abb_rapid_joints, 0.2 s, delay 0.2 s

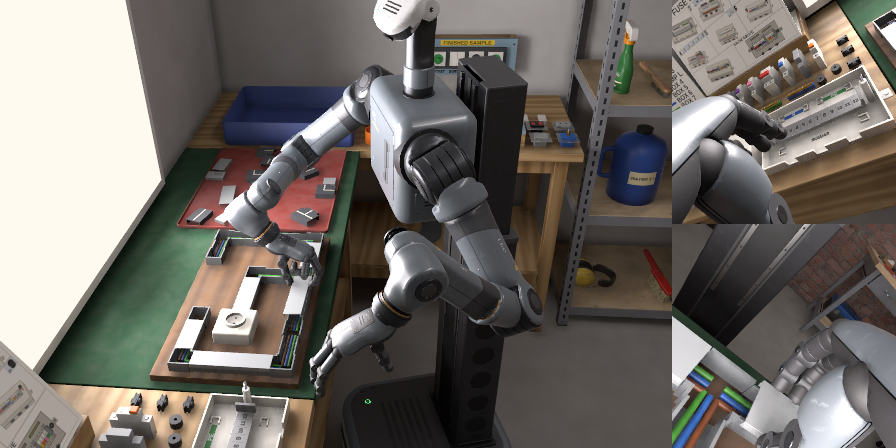R joints 38 30 -55 112 92 -96 -84, 330 22 860, -6 11 -99, -95 30 9, 35, tips 17 18 123, 26 69 124, 6 70 124, -14 43 56. L joints -25 29 55 140 65 -99 -9, 298 504 1024, 0 0 -100, -100 0 0, 96, tips 17 13 122, 29 -106 123, 6 -107 125, -18 -107 121. Torso joints 674. Base. Camera 438 1307 1839, -13 -83 -54, -98 17 -4
T_ROB_R: MoveAbsJ [38.3,29.6,-54.6,111.8,92.0,-96.1,-84.5], vmax, fine, tool0;
T_ROB_R: g_MoveTo 35.0;
T_ROB_R: Set_thumb [16.7,17.8,123.4];
T_ROB_R: Set_index [25.5,69.0,124.5];
T_ROB_R: Set_middle [5.6,69.5,124.5];
T_ROB_R: Set_ring [-13.6,43.2,55.9];
T_ROB_L: MoveAbsJ [-24.7,29.1,55.4,140.1,64.8,-98.7,-9.4], vmax, fine, tool0;
T_ROB_L: g_MoveTo 96.0;
T_ROB_L: Set_thumb [16.9,12.7,122.0];
T_ROB_L: Set_index [29.1,-106.0,123.5];
T_ROB_L: Set_middle [5.6,-106.9,124.6];
T_ROB_L: Set_ring [-18.0,-107.0,121.0];
Set_torso [673.8];
Set_base [0.0,0.0,0.0];

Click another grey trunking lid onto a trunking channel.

T_ROB_R: MoveAbsJ [38.6,29.5,-56.1,112.4,90.2,-96.1,-83.0], vmax, fine, tool0;
T_ROB_R: g_MoveTo 20.4;
T_ROB_R: Set_thumb [20.9,51.8,113.3];
T_ROB_R: Set_index [24.5,52.1,119.7];
T_ROB_R: Set_middle [5.6,53.7,118.5];
T_ROB_R: Set_ring [-13.5,43.2,55.8];
T_ROB_L: MoveAbsJ [-24.7,29.1,55.4,140.1,64.8,-98.6,-9.5], vmax, fine, tool0;
